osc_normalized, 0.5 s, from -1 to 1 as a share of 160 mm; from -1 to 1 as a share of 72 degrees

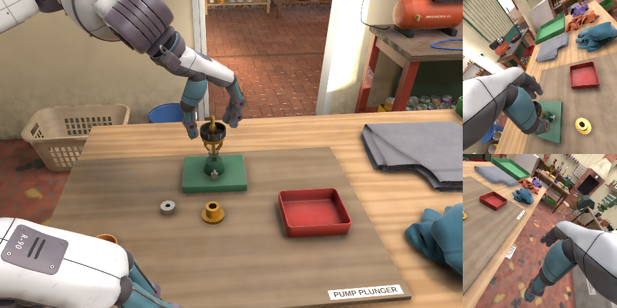R 684 -201 217, 0 0 -100, 100 0 0, 119, tips 21 -14 152, 30 130 154, 6 130 155. L 795 242 196, 0 0 -100, -84 -55 0, 68, tips 21 -14 153, 34 -102 154, 9 -102 155. Camera 812 -402 581, 3 81 -58, 100 -3 0

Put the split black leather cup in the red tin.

[0.000, 0.000, 0.000, 0.000, 0.000, 0.000, -1.00, 0.000, 0.000, 0.000, 0.000, 0.000, 0.000, 0.000, 0.000, 0.000, 0.010, 0.295, 0.040, 0.000, 0.000, 0.000, -0.14, 0.000, 0.000, 0.000, 0.000, 0.000, 0.000, 0.000, 0.000, 0.000]
